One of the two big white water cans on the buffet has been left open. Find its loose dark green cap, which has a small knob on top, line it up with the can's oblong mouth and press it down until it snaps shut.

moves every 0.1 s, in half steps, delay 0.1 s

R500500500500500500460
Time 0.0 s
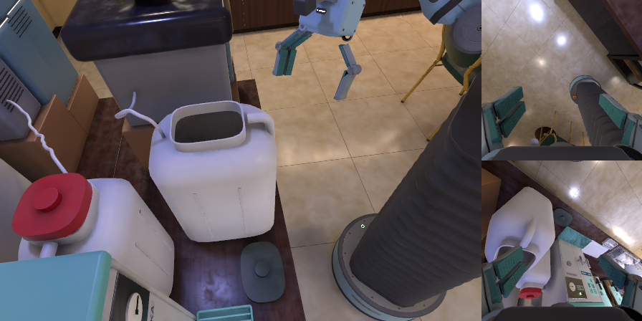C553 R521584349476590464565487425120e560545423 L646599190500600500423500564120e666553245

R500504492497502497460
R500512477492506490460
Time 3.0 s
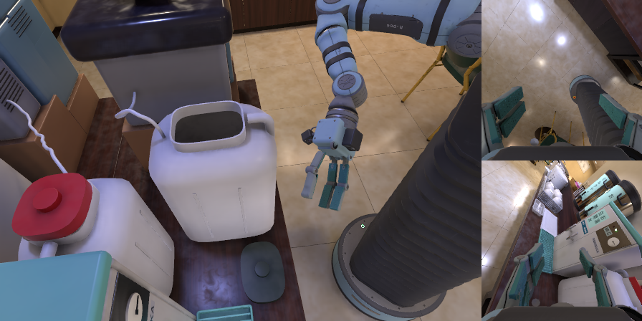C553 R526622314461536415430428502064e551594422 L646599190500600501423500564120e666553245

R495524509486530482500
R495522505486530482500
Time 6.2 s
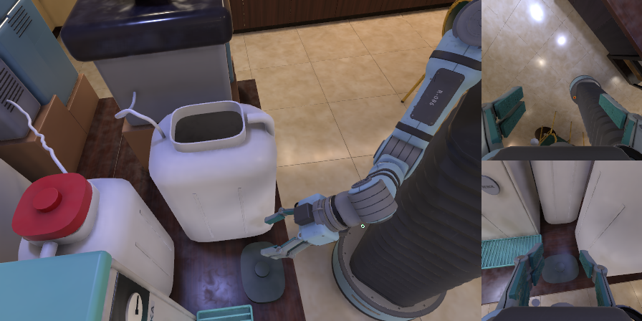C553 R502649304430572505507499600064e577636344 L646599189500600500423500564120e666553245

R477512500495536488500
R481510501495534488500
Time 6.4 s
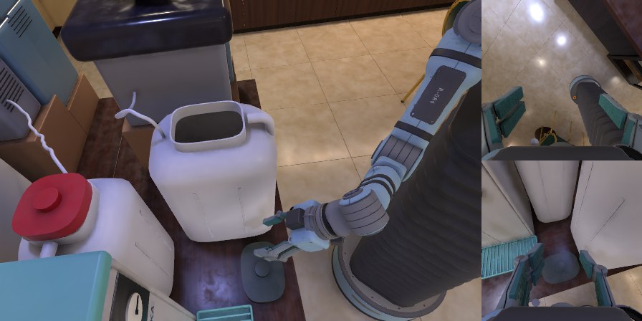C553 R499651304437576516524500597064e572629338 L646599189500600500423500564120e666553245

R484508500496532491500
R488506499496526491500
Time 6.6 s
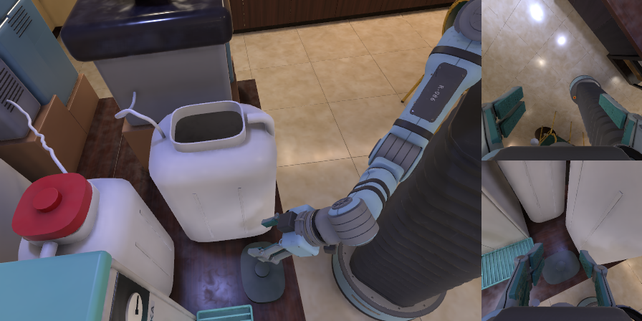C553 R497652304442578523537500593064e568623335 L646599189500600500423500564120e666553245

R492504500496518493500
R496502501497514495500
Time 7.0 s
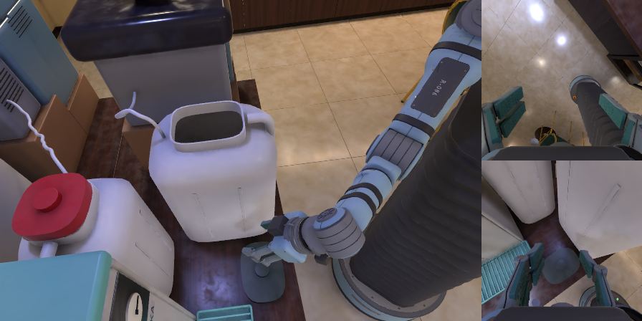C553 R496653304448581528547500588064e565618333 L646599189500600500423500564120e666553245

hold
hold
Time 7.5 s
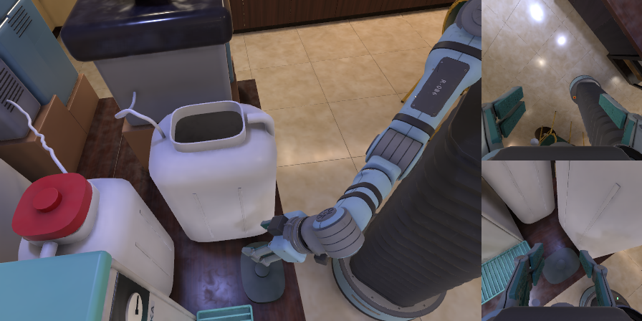C553 R496653304448581527546500589064e565618333 L646600189500600500423500564120e666553245

R500536500e500538500 L501536502e502536501
R500544500e500544500 L499544502e501540502
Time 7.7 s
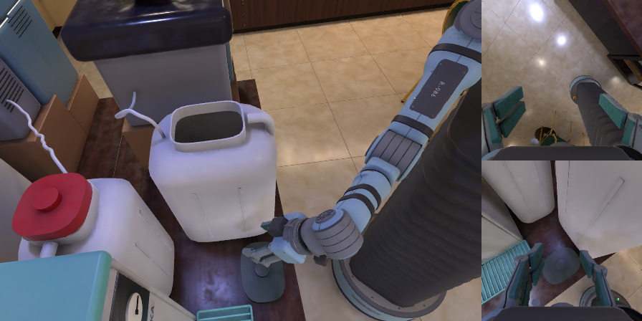C553 R496657304448581527546500589064e565622333 L646603189500600500423500564120e666557245

R500554500e500548500 L500554500e500548500
R500550500e500546500 L500550500e501548498
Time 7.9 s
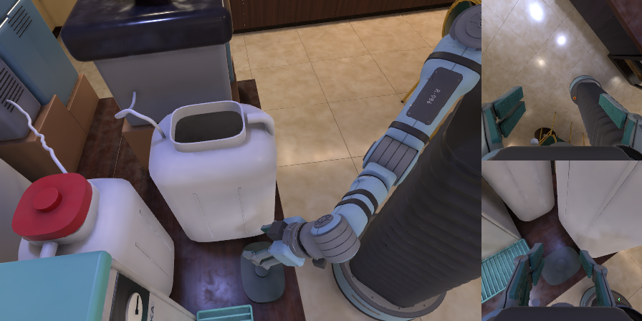C553 R496662304448581527546500589064e565628333 L646609190500600501423500564120e666562245

R500544500e500544500 L501544502e500546500
R500544500e500544500 L501544502e500544500
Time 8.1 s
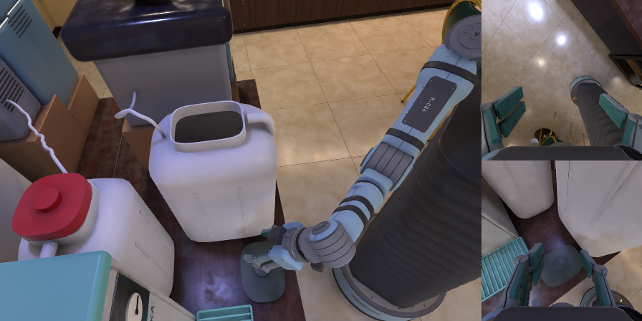C553 R496668304448581527546500589064e565633333 L646614189500600501423500564120e666567245

R500542500e500544500 L501544502e500544500
R499546502e500546500 L499546502e500546500
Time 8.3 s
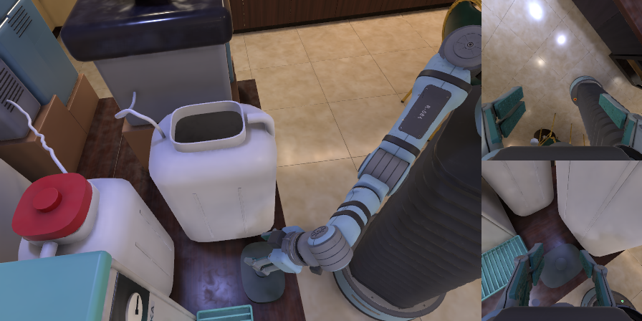C553 R496673304448581527546500589064e565638333 L646619189500600501423500564120e666572245

R500544500e500546500 L500544500e500546500
R500548500e500546500 L500548500e500546500
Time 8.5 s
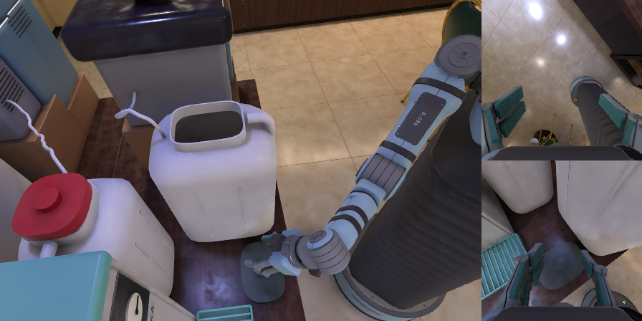C553 R496678304448581527546500589064e565643333 L646624189500600501423500564120e666577245

R500542500e500544500 L501544502e500544500
R500544500e500546500 L501544502e500544500
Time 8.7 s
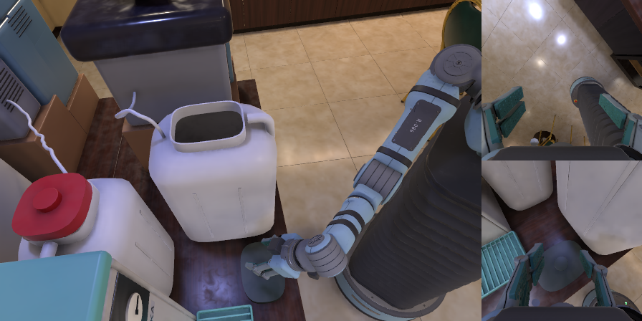C553 R496682304448581527546500589064e565645333 L646628189500600501423500564120e666580245

R500544500e500544500 L501542502e500544500
R501540502e500544500 L500540500e500542500
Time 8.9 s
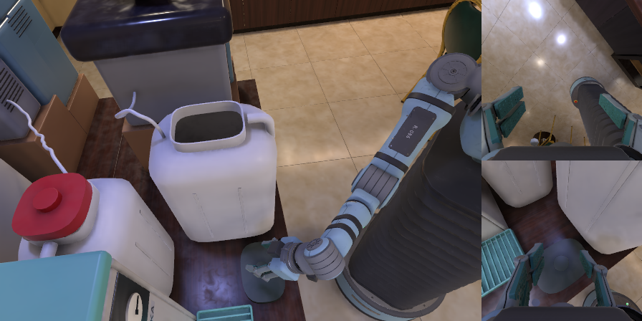C553 R496688304448581527546500589064e565653333 L646634190500600501423500564120e666587245

R502528501e500540500 L500528500e500540500
R500514500e498522499 L500514500e500524500
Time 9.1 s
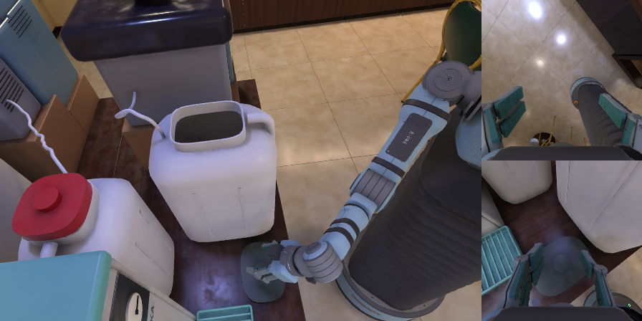C553 R496692304448581527546500589064e565657333 L646638189500600501423500564120e666592245

hold
hold
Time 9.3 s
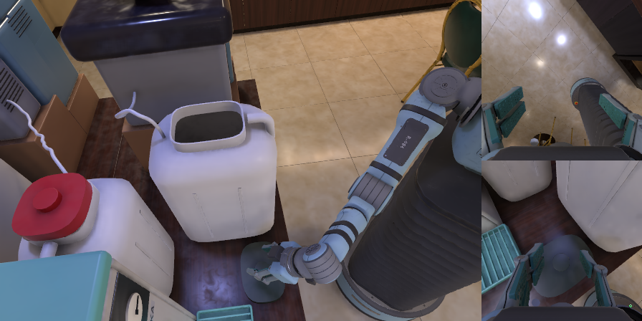C553 R496693304448581527546500589064e565658333 L646639189500600500423500564120e666593245

hold
hold
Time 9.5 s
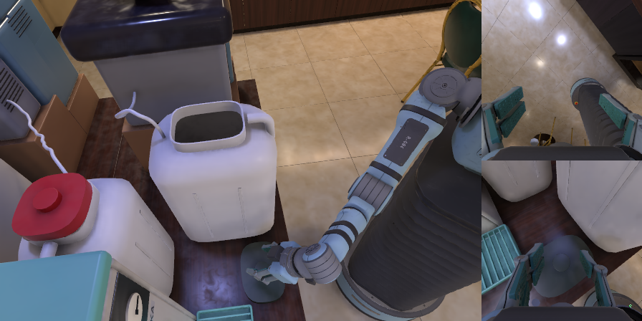C553 R496693304448581527546500589064e565658333 L646639190500600500423500564120e666593245

hold
R500534500500500500491
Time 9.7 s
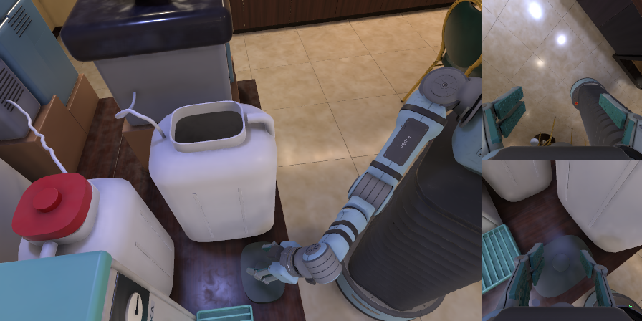C553 R496693304448581527546500589064e565658333 L646639190500600500423500564120e666593245

R500566500
R502570501
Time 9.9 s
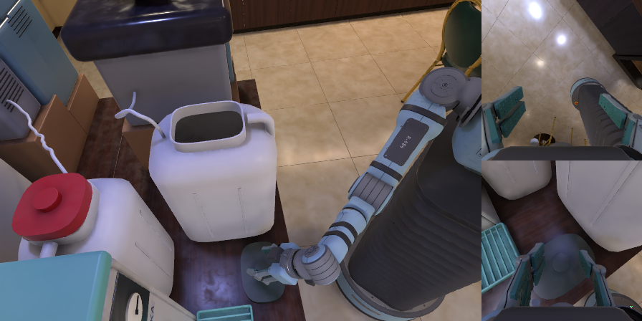C553 R496697304448581528546500589055e565658333 L646639189500600500423500564120e666593245

R502556501
R500540500
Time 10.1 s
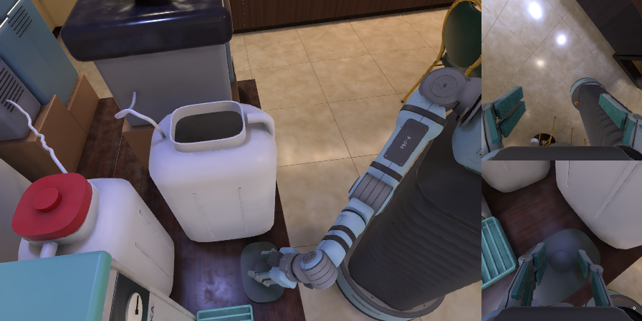C553 R496706304448581528547499588055e566659333 L646639189500600500423500564120e666593245

R500526500498500499460
R500514500498500499460
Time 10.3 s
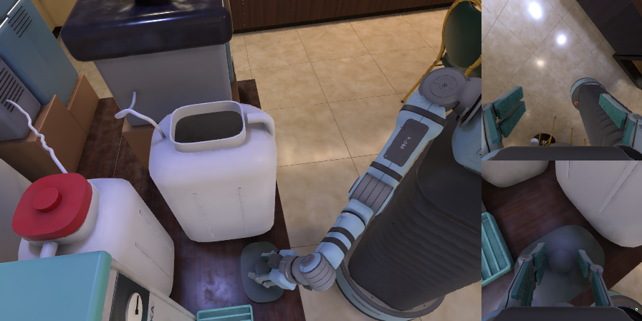C553 R496709304448581528547500588047e566659333 L646639189500600500423500564120e666593245

R499506502500500500460
R499506502500500500490
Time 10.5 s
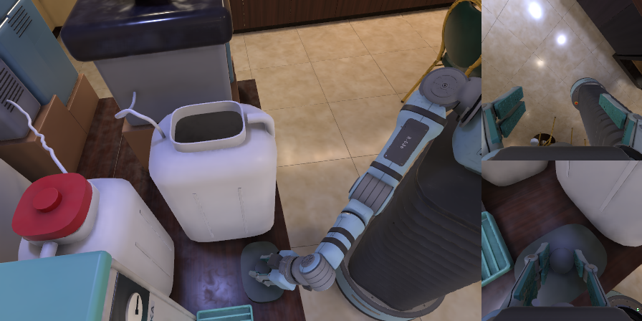C553 R496709304448581527547500588042e566659333 L646639189500600500423500564120e666593245

R499506502500500500490
R499506502501500498490 L498500501
hold
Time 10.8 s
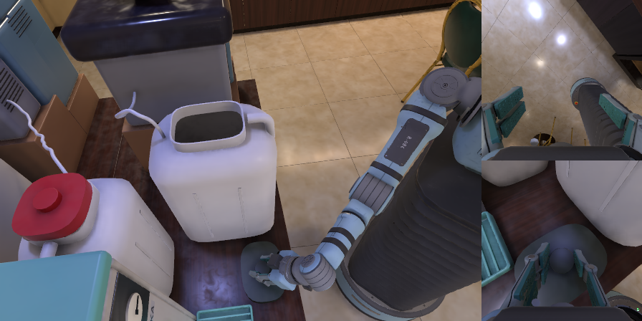C553 R496709304448581527547500588042e566659333 L646639189500600500423500564120e666593245

hold
hold
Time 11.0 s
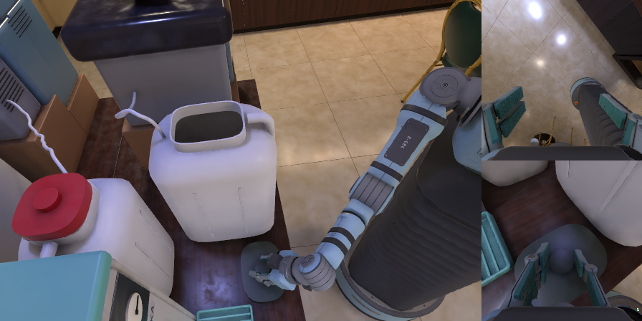C553 R496709304448581527547500588042e566659333 L646639190500600500423500564120e666593245

R499504502 L498498499
R499494502e501492502 L498488499e500488500
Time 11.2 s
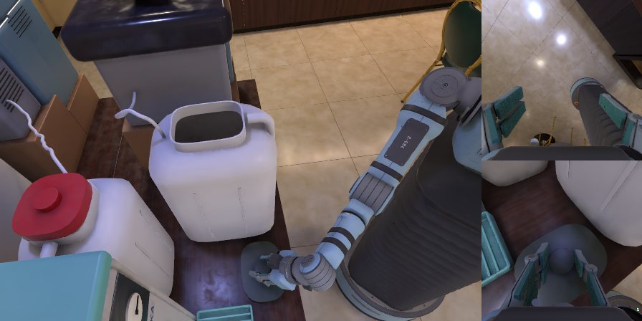C553 R496709304448581527547500588042e566659333 L646639190500600500423500564120e666593245

R499480502e499476502 L498474499e500472500
R499462502500500500500e499462502 L500460500e500464500
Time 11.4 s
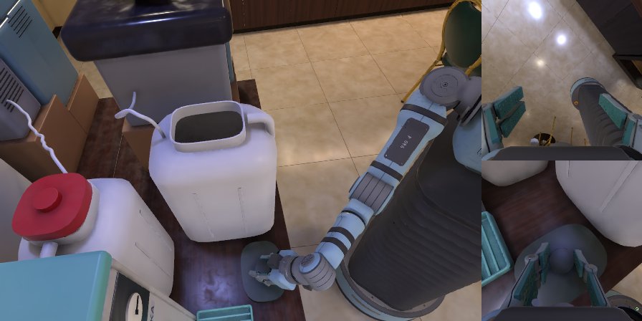C553 R496708304448581528547500588042e566659333 L646638190500600500423500564120e666592245

R501450502e501458502 L502450501e497468497
R502444501e501458502 L502446501e495472495
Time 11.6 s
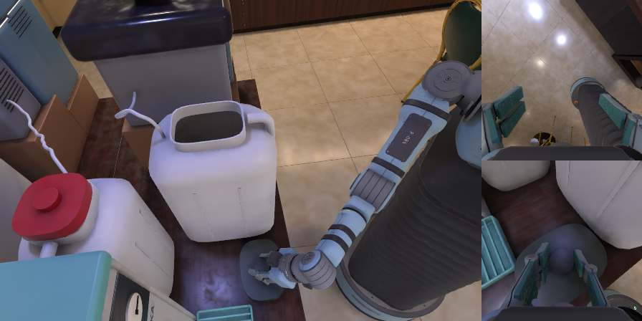C553 R496701304448581527547500589042e566652334 L646631190500600500423500564120e666586245

R500452500e500458500 L500454500e497468497
R500456500e500458500 L500458500e498462499
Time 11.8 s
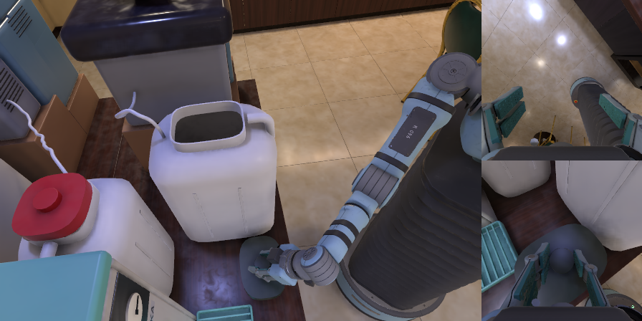C553 R496696304448581527546500589042e566648333 L646625190500600500423500564120e666583244

R500460500e500460500 L500462500e500460500
R500462500e500460500 L500462500e500456500
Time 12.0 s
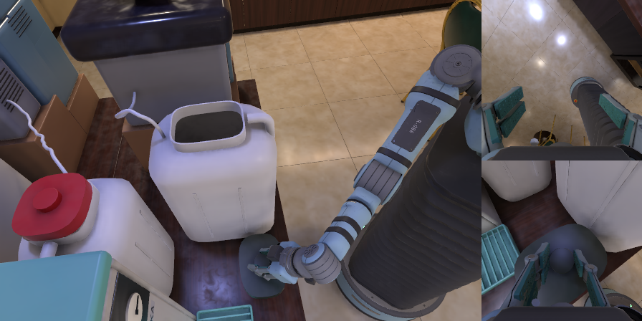C553 R496691304448581527547500589042e566643333 L646621190500600500423500564120e666579244

R500462500e500460500 L500460500e500458500
R502460501e499460502 L500460500e500460500
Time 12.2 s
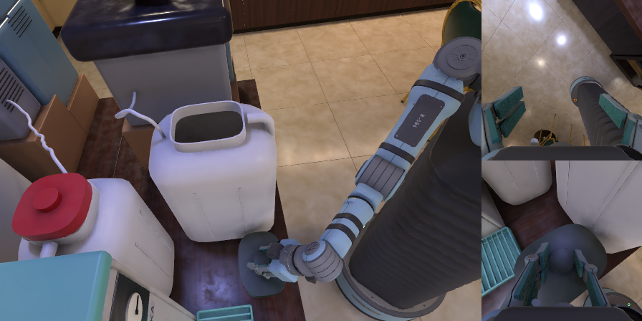C553 R496688304448581527547500588042e566641333 L646618190500600500423500564120e666576244

R502458501e501460502 L500458500e500458500
R500458500e500458500 L500458500e500456500
